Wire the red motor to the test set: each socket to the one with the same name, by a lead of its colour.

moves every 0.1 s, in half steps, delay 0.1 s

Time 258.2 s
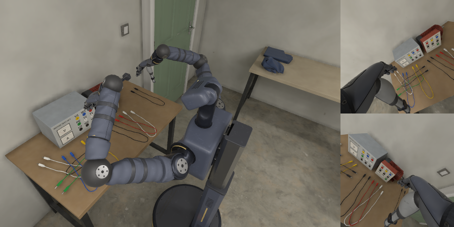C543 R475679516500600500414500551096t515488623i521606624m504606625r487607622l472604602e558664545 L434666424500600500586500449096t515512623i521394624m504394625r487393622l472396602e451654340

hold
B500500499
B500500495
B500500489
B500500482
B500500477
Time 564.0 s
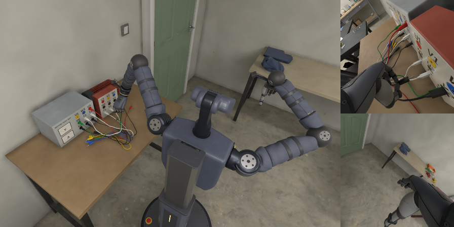C543 R642679480500600500549500587096t515488623i521606624m504606625r487607622l472604602e672664398 L427757524500597522548480585000t517463607i519447608m506455563r490457556l478458550e469643494

L491500505497500495500
L480498512495500491500
L471498517493500489500
L467498519492500488500
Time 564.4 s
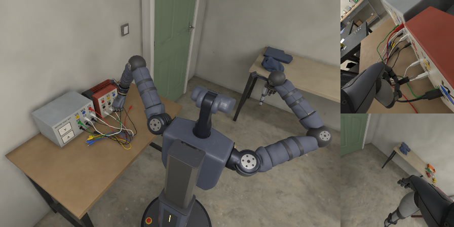C543 R642679480500600500549500587096t515488623i521606624m504606625r487607622l472604602e672664398 L424756526506598519547481586000t517463607i519447608m506455563r490457556l478458550e464646494

L468500521495500491500
L474500520e472524500
L480500515
L486498512500500500500
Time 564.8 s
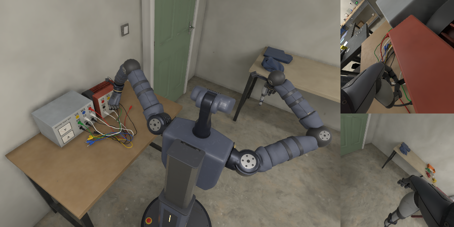C543 R642679480500600500549500587096t515488623i521606624m504606625r487607622l472604602e672664398 L418756530510598517546481587000t517463607i519447608m506455563r490457556l478458550e458651494

L491498505
hold
hold
L497500503t502491495i502508495l501501501
L494500508t503486492i503512492m500500501
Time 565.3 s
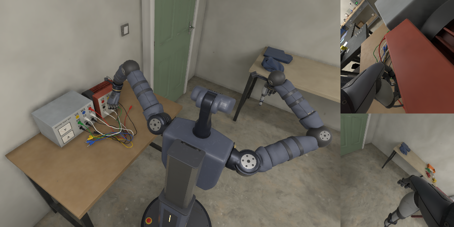C543 R642679480500600500549500587096t515488623i521606624m504606625r487607622l472604602e672664398 L417756531510598516546481587000t516463607i519447608m506455563r490457556l478458550e457652494

L490500510t503485491i503513491
L488500511t503483489i502516489
L488500511t504480487i504518487
L488498511500498500500t505478485i505520484m500500499
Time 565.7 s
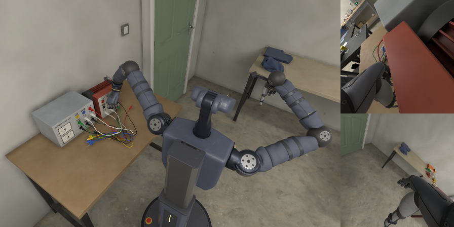C543 R643679480500600500549500587096t515488623i521606624m504606625r487607622l472604602e672664398 L416756532510598516546481587000t516462606i519447608m506455563r490457556l478459551e457654495

L487498513502496501500t506476482i505523481
L486500514502496501500t507474480i506525479
Lt507473478i506526477
hold
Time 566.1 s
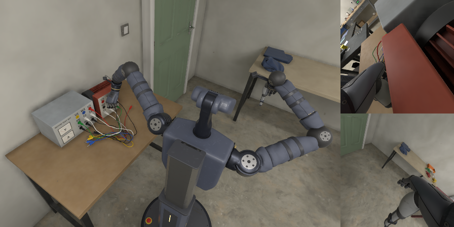C543 R643679480500600500549500587096t515488623i521606624m504606625r487607622l472604602e672664398 L414756534510598516544481588000t515461606i519447608m506455562r490457556l478459551e456656495

Lt508473478
L491500508500500500500
hold
hold
L496500502501504498500
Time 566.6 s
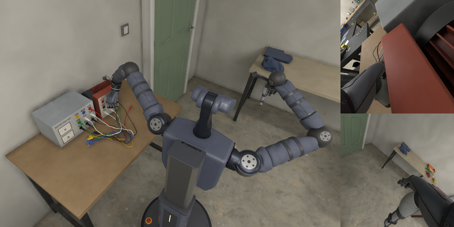C543 R643679480500600500549500587096t515488623i521606624m504606625r487607622l472604602e672664398 L414756534509598516543481588000t515460607i519446609m506455562r490457556l478459551e456656496

L498500496501508498500t506480485i505520484m500500503r500501502l500500501
L499500494500506500500t504495496i501505494m500501506r500504504l501502505
Lt503506500i499493499m500502507r500502508l500502504
Lt503508500i499491499m500501508r500501507l500502506
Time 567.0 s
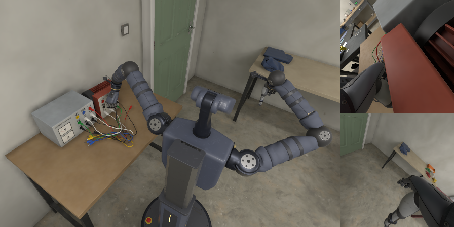C543 R642679480500600500549500587096t515488623i521606624m504606625r487607622l472604602e672664398 L414756533510598516546481587000t515461606i519446608m506456565r490459558l478459553e456654495

Lt502508501i499491501m500500506
Li500496501m500499503r500500502l501500503
L503492500t501503500m500499502r500500501
L508478496t501502500i500501500
